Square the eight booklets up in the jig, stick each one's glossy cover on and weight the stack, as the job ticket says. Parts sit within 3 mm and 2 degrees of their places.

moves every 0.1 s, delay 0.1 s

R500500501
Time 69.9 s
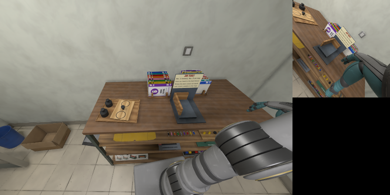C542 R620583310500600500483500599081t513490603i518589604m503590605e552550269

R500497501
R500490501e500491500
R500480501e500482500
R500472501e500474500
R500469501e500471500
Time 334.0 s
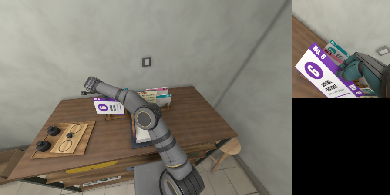C543 R432613370499600495507505600000t513535603i518542605m504543605e500574306

R544495469476522504500
R547496473476522505500
R549497476476522507500
R552499479476522509500
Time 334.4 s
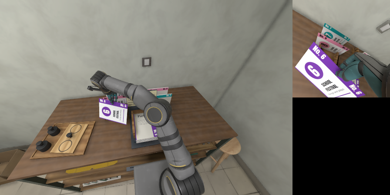C543 R449612361490595472529530591000t513536603i518542605m504543605e513569307

R556502480477523510500
R559505481477523511500
R562508482478523513500e552480481
R565510483479522514500
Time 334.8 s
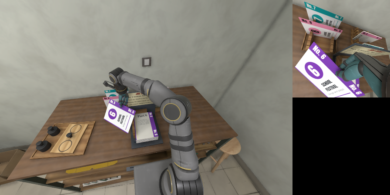C543 R466612354471584454544554571000t513536603i518542605m504543605e527562304

R567513485480522515500
R567515487482523517500
R567517489483523518500
R566519492484523519500
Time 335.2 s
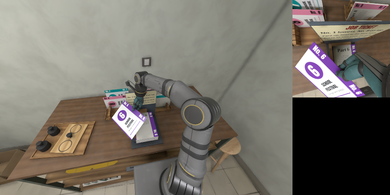C543 R485616349445566448547575546000t513536603i518542605m504543605e542556296

R564521494485523519500e530497480
R562525495487523520500e531501485
R559529496488523520500e534506490
R555535496490524520500e537510493
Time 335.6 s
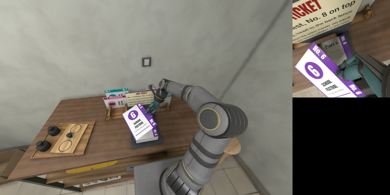C543 R500622346421544456538590522000t513536603i518542605m504543605e547554287

R550541495491524520500
R542546494493522519500
R533548494495520517500
R522543495497516513500
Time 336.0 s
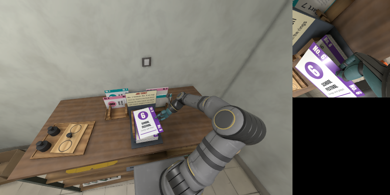C542 R519636350405521475520598505000t513536603i518542605m504543605e564559291

R513535496498512509500
R507523497499507505500
hold
hold
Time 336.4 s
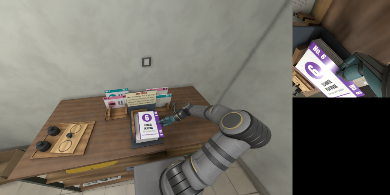C542 R524646349401510487510599501000t513536603i518542605m504543605e573566292

hold
Rt506534477m501486491
hold
hold
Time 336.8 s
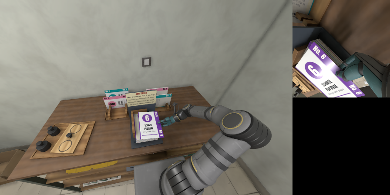C542 R524647349401510488510599501000t513535603i518542605m503543605e574566292

hold
hold
R499500501
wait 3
R498502505500500498500
R495505510501500495500
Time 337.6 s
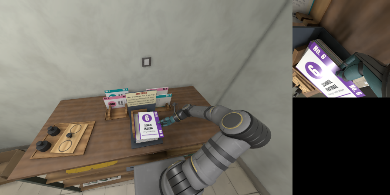C542 R524647349401510488510599501000t513535603i518542605m503543604e574566292

R493509515501500492500
R491511516501500491500
R493513513501500491500
R495513509501501492500
